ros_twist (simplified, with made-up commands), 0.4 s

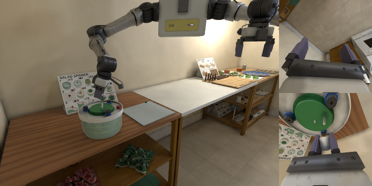R 474 -432 238, -1 -36 -93, 99 14 -6, 25. L 445 270 445, 0 0 -100, 0 100 0, 94. Base. Camera 1170 -84 498, -93 -17 -32, -18 98 -1

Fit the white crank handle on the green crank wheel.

right_twist: {linear: {x: -0.004, y: 0.007, z: -0.014}, angular: {x: -0.58, y: -0.03, z: -0.36}}
right_gripper: {position: 0.000}
left_twist: {linear: {x: 0.000, y: 0.000, z: 0.000}, angular: {x: 0.00, y: 0.00, z: 0.00}}
left_gripper: {position: 0.094}
cmd_vel: {linear: {x: 0.000, y: 0.000}, angular: {z: 0.000}}
